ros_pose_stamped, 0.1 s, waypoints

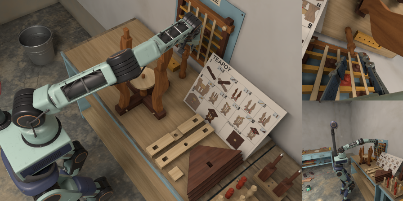R 787 12 255, 35 33 -88, -67 74 1, 40. Base. Camera -1 -705 1247, 37 46 -81, 79 -61 1
pose: {position: {x: 0.7865, y: 0.0120, z: 0.2545}, orientation: {x: -0.346, y: 0.905, z: 0.094, w: 0.229}}
gripper: {position: 0.0402}
base: {forward: 0.0000, left: 0.0000, turn_left: 0.000}

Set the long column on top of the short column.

pose: {position: {x: 0.7857, y: 0.0110, z: 0.2468}, orientation: {x: -0.342, y: 0.906, z: 0.093, w: 0.231}}
base: {forward: 0.0002, left: 0.0003, turn_left: 0.000}
